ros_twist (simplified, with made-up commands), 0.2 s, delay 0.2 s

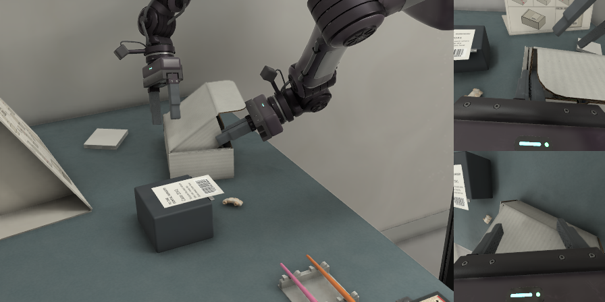R 640 -81 115, -1 48 -88, 41 -80 -44, 90. L 526 3 94, 92 4 -40, 5 -100 3, 2. Base. Camera 634 1098 614, -9 -89 -45, -99 12 -3

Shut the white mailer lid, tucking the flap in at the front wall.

right_twist: {linear: {x: -0.013, y: -0.003, z: -0.027}, angular: {x: 0.00, y: 0.00, z: 0.00}}
right_gripper: {position: 0.090}
left_twist: {linear: {x: -0.001, y: -0.002, z: 0.001}, angular: {x: 0.00, y: 0.00, z: 0.00}}
left_gripper: {position: 0.000}
cmd_vel: {linear: {x: 0.000, y: 0.000}, angular: {z: 0.00}}
